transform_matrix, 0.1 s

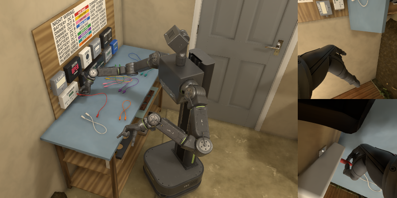R 612 -471 840, 89 43 -16, -15 -6 -99, 0, tips 12 30 90, 15 48 92, 5 38 53, -9 36 47, -18 35 43. L 520 240 1011, 71 41 -57, -50 87 0, 61, tips 13 11 103, 13 -89 104, 5 -37 62, -9 -33 56, -18 -33 51. Base. Camera 862 1162 2120, -36 -68 -64, -90 44 3
right matrix: 0.434 -0.152 0.888 0.612 -0.901 -0.061 0.430 -0.471 -0.012 -0.986 -0.164 0.840; gripper: 0.000; thumb: 0.012 0.030 0.090; index: 0.015 0.048 0.092; middle: 0.005 0.038 0.053; ring: -0.009 0.036 0.047; little: -0.018 0.035 0.043
left matrix: -0.498 -0.500 0.709 0.520 -0.287 0.866 0.409 0.240 -0.818 0.001 -0.575 1.011; gripper: 0.061; thumb: 0.013 0.011 0.103; index: 0.013 -0.089 0.104; middle: 0.005 -0.037 0.062; ring: -0.009 -0.033 0.056; little: -0.018 -0.033 0.051
base: 0.000 0.000 0.000

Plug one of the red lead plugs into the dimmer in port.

right matrix: 0.433 -0.150 0.889 0.617 -0.901 -0.062 0.429 -0.475 -0.010 -0.987 -0.162 0.841; thumb: 0.019 0.054 0.073; index: 0.021 0.024 0.073; middle: 0.005 0.037 0.053
left matrix: -0.499 -0.500 0.708 0.520 -0.287 0.866 0.409 0.239 -0.818 0.002 -0.576 1.011; thumb: 0.013 0.010 0.103; middle: 0.005 -0.036 0.063
